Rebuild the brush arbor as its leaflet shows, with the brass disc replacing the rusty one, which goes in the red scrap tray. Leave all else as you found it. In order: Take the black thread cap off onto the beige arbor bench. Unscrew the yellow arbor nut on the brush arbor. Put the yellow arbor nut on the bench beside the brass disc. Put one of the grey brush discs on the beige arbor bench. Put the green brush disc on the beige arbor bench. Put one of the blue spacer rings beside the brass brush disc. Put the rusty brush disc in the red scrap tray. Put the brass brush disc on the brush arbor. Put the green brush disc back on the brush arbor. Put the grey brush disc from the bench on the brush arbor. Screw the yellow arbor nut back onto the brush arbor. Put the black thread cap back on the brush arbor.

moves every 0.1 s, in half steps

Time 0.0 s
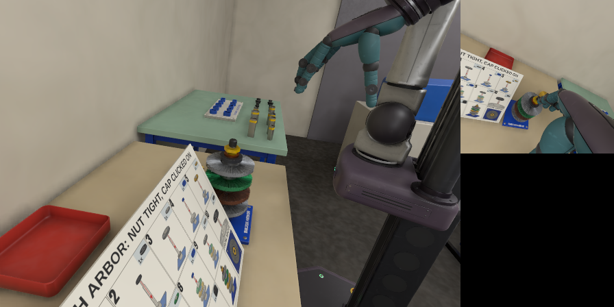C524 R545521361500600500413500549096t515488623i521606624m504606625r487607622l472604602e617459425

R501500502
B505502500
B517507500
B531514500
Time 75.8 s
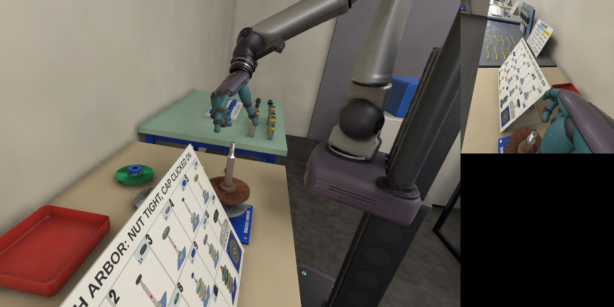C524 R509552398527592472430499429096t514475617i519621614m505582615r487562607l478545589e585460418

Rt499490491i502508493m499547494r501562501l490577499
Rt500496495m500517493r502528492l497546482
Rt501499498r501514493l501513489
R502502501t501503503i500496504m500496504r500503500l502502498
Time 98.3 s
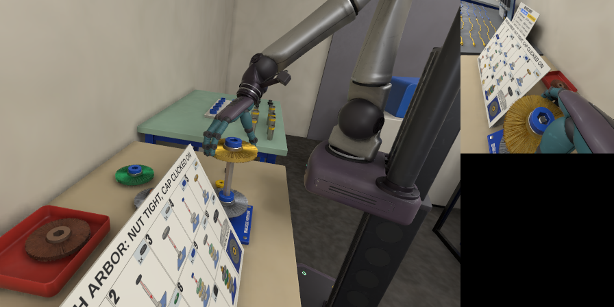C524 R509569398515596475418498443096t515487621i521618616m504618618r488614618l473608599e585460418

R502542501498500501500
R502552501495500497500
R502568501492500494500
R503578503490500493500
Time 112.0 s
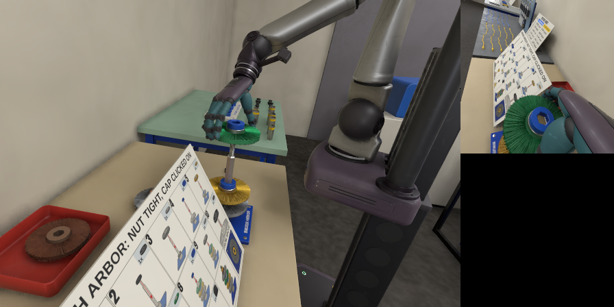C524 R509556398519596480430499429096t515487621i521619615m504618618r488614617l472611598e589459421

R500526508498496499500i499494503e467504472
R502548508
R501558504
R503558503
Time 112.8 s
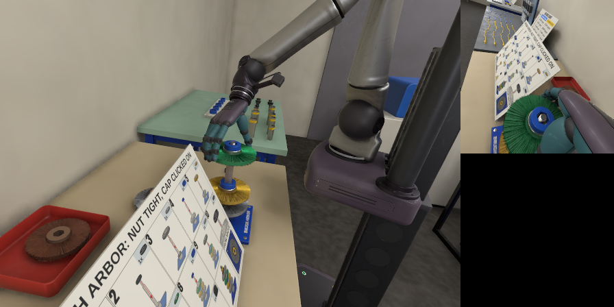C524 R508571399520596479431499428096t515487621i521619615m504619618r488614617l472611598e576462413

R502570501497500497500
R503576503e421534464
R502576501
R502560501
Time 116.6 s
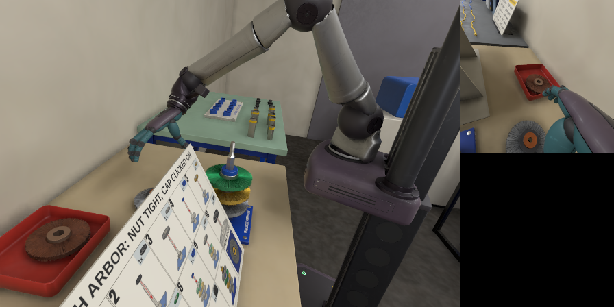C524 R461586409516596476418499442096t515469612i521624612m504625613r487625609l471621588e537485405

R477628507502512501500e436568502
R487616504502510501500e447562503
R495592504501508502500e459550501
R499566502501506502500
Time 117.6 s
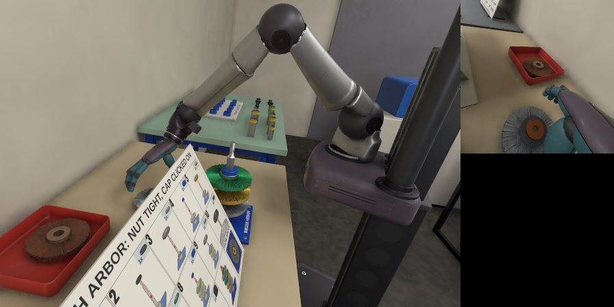C524 R458608409514596476415499448096t515469612i521624612m504625613r487625609l471621588e526497406

R502514501
R502530499
R500552500
R500562500
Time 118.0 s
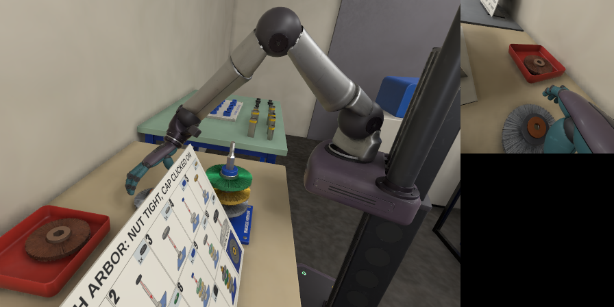C524 R458611409514596476415499448096t515469612i521624612m504625613r487625609l471621588e524500406

R502558501
R502548501e480534502
R502530501e487524498
hold
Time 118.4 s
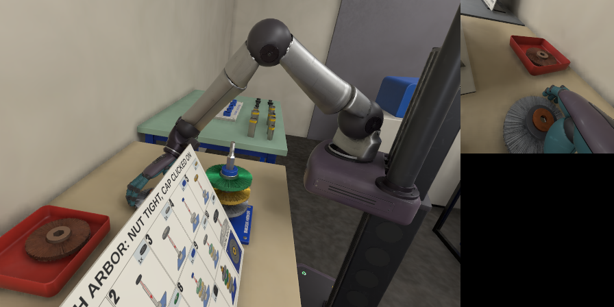C524 R458620410514596476415499448096t515469612i521624612m504625613r487625609l471621588e521505407

hold
hold
hold
Rt500505502i500494504m500495504r500496504l501495505
Rt500505503
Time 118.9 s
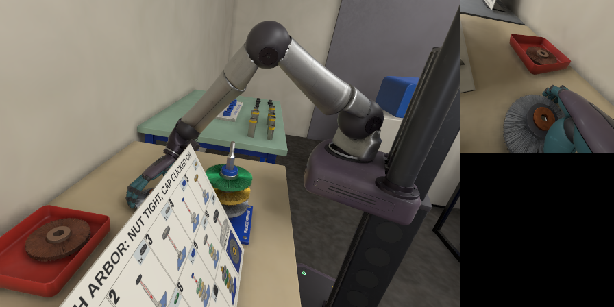C524 R458621410514596476415499448096t515470613i521623613m504624614r488624610l471620589e521506407

Ri500495504m500495504r500496504l501495505
Ri500501500m500495504r500494504l500495504
Rt500501500i500501499m500495503r500494504l500495504
Rt500501500m500499500r500494504l500495504
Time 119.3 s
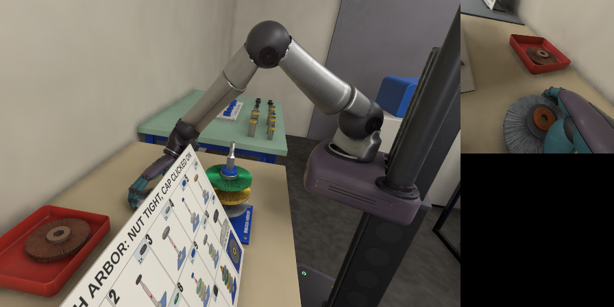C524 R458621410514596476415499448096t515474615i521621615m504619619r488617616l472613596e521506407

Rt500503501r500495503l500495504
Rt500504503r500494503l500495504
Rt500504503r500493503l500495503
Rt500504502r500498501l500494504
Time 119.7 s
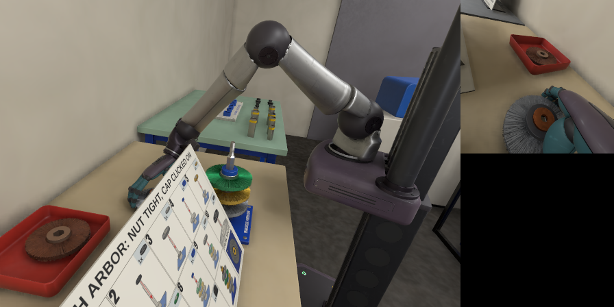C524 R458621410513596476415499448096t515478618i521621614m504619618r488615618l472607601e521506407

R504500501t500503502
Rt500503501l500498501
Rt500499500r500500499l500502499
Rt500504501i500497502m500497501l500509494
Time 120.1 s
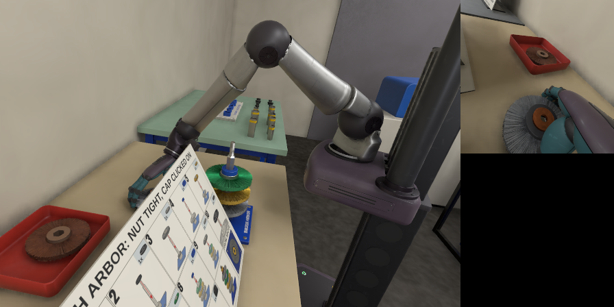C524 R458621410513596476415499448096t515481619i521621614m504619618r488615617l472603603e521506407

Rt500515504i500491504m500494502r500499500l500509494
Rt500527506i500486506m500491503r500496501
Rt500526504i499487505m500491502
Rt500525504i499486506m500490503r500496502l500499500
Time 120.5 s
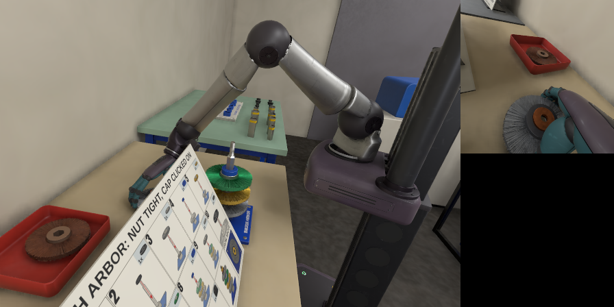C524 R458621410514596476415499448096t515487621i521618616m504618618r488614617l472612597e521506407

Rr500497501
hold
Ri499486505r500496501
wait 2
R502494499
R502488499
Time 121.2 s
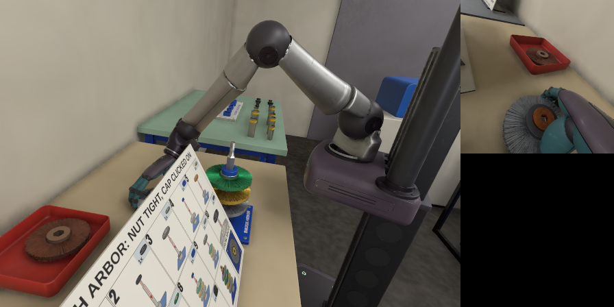C524 R458620410514596476415499448096t515487621i521618616m504618619r487614617l472610597e521506407

R502478499
R502468499
R502446501
R502424501501498502500
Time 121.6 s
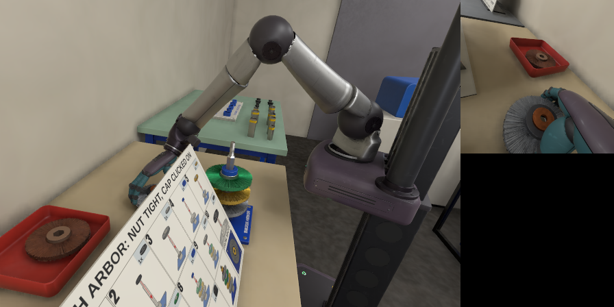C524 R458616409514596476415499448096t515487621i521618616m503617619r487614617l472610597e522503407

R504394501501496502500e541442492
R508372500500492500500e551434489
R516358497500490500500e560428491
R526354495500490500500e567424493
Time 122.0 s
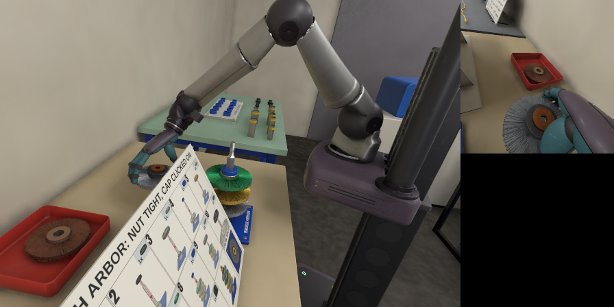C524 R459597409515596477417499444096t515487621i521618616m503617619r487614617l472610597e530493406

R536356494500490500500e574424497
R545358491500490500500e579424498
R557364490500488500500e586426502
R569368486500488500500e595426504
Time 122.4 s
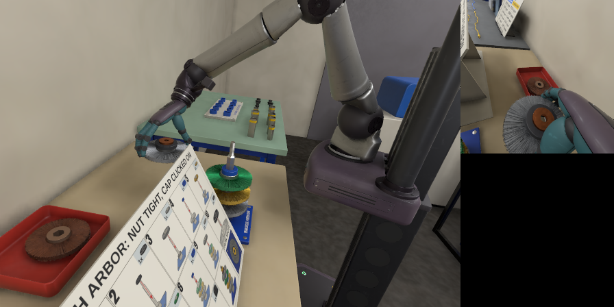C524 R466575408516596478420499439096t515487621i521618616m503617619r487614617l472610597e542480405

R582378483500488500500
R594386481500490500500
R606400478499490498500
R616414477498488499500
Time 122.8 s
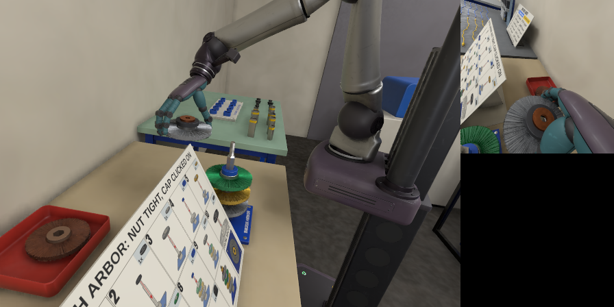C524 R481558404517596479424499435096t515487621i521618616m503617619r487614617l472610597e560468407

R626434474499488498500
R630452473500488500500t500525504i498488504m502490502r502497501l500500501
R624478475500490500500
R608500477500492500500
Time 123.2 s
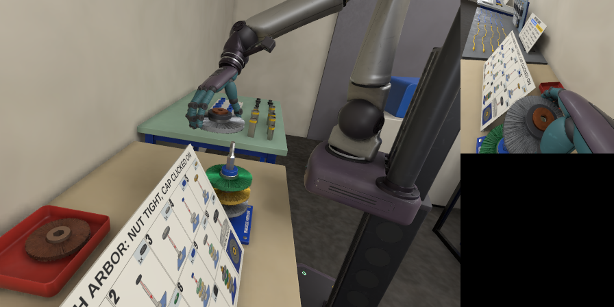C524 R501552400518596480428499431096t515487621i521618616m504617619r488614617l472611598e582460416

R577520484500492500500
R547528491
R524524495
hold
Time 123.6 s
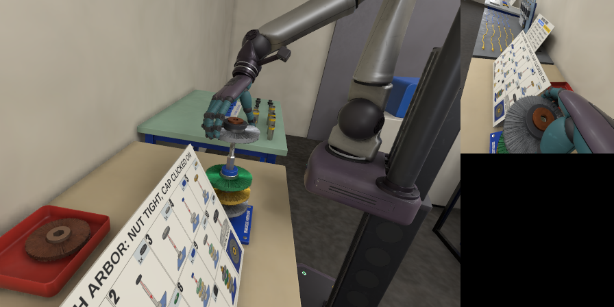C524 R508556398519596480430499429096t515487621i521618616m504617619r488614617l472610598e589459420

hold
hold
hold
R501506504498500499500
R501518504495498497500
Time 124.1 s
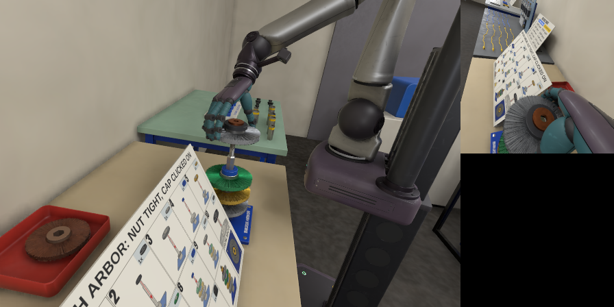C524 R509557398519596480430499429096t515487621i521618616m504617619r488614617l472610598e588459420

R501538504e456510463
R501552502e449512461
R501554502
R502548501500500500500
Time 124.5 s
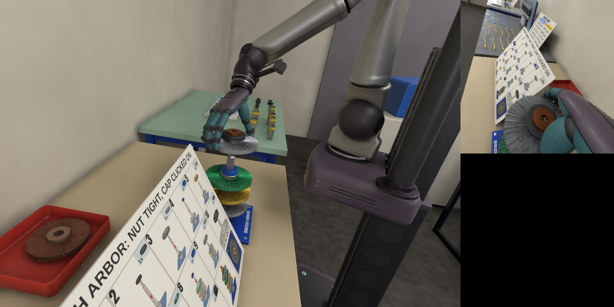C524 R508564398521595478431499428096t515487621i521618616m504617619r488614617l472610598e581461414

R503540503
R503536503t501525504m501491502r500496502
R502538501
R502542501
